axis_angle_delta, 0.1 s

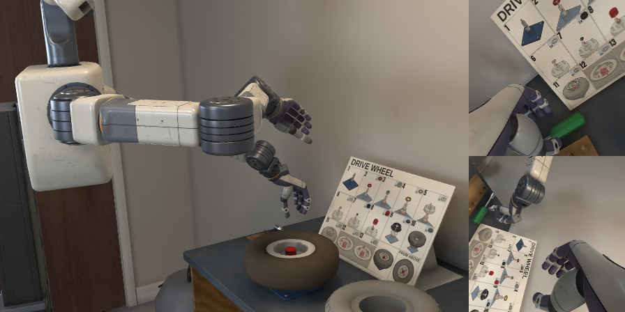R 619 -69 1251, 76 -7 -65, 15 99 8, 39, tips 15 19 125, 21 74 126, 4 74 126, -12 74 122, -28 76 109. L 682 186 957, 0 0 -100, -98 -21 0, 43, tips 15 -18 124, 21 -76 125, 4 -76 125, -12 -77 122, -27 -78 109. Base. Camera 86 -1429 1562, 24 94 -24, 96 -26 -6

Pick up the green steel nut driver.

right position: -2.5 -0.2 -3.0; rotation: 0.23 0.79 -0.57 25.0; gripper: 4.0; thumb: 0.0 0.0 0.0; index: 0.0 0.0 -0.1; middle: 0.0 0.0 0.0; ring: 0.0 0.0 0.0; little: 0.0 0.0 0.0
left position: -0.1 -0.1 0.0; rotation: 0.30 -0.90 -0.32 0.1; gripper: 4.3; thumb: 0.0 0.0 0.0; index: 0.0 0.0 0.0; middle: 0.0 0.0 0.0; ring: 0.0 0.0 0.0
base: 0.0 0.0 0.0
